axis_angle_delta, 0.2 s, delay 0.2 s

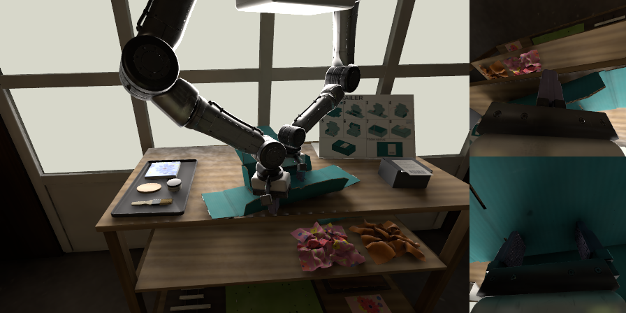R -25 -17 16, -7 1 -100, 19 98 0, 84. L -169 182 65, -9 -12 -99, 81 57 -14, 0. Base. Camera -580 548 480, 78 -46 -43, -51 -86 -2

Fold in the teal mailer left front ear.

right position: 0.0 -0.1 -1.1; rotation: -0.18 0.97 0.16 0.9; gripper: 8.4
left position: 0.4 4.4 -0.6; rotation: -0.09 0.14 0.99 40.2; gripper: 0.0
base: 0.0 0.0 0.0
